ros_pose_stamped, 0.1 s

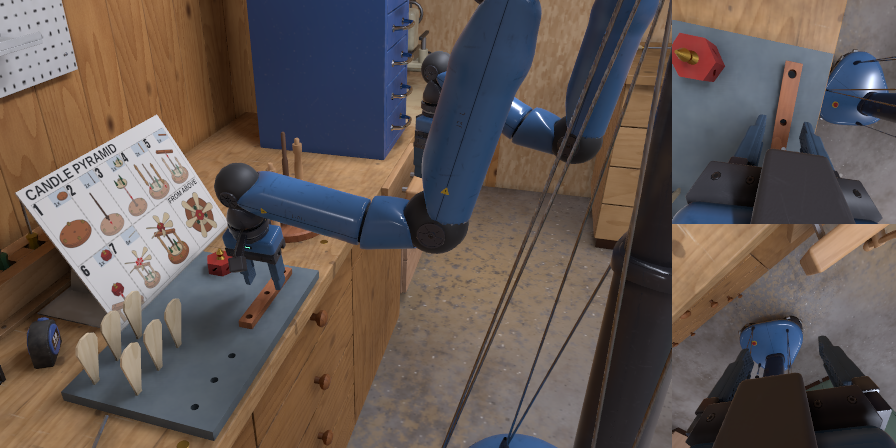R 426 -177 132, 0 0 -100, 0 -100 0, 94. L 450 332 68, 11 -24 -97, -92 -40 0, 50. Base. Camera -293 913 692, 60 -63 -48, -73 -68 -3
right_pose: {position: {x: 0.4256, y: -0.1768, z: 0.1316}, orientation: {x: 1.000, y: 0.000, z: 0.000, w: 0.000}}
right_gripper: {position: 0.0940}
left_pose: {position: {x: 0.4498, y: 0.3318, z: 0.0682}, orientation: {x: 0.830, y: -0.543, z: 0.110, w: 0.071}}
left_gripper: {position: 0.0495}
base: {forward: 0.0000, left: 0.0000, turn_left: 0.000}

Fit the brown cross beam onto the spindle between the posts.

right_pose: {position: {x: 0.4257, y: -0.1770, z: 0.1315}, orientation: {x: 1.000, y: 0.000, z: 0.000, w: 0.000}}
left_pose: {position: {x: 0.4506, y: 0.3306, z: 0.0490}, orientation: {x: 0.830, y: -0.542, z: 0.110, w: 0.070}}
base: {forward: 0.0000, left: 0.0001, turn_left: 0.000}
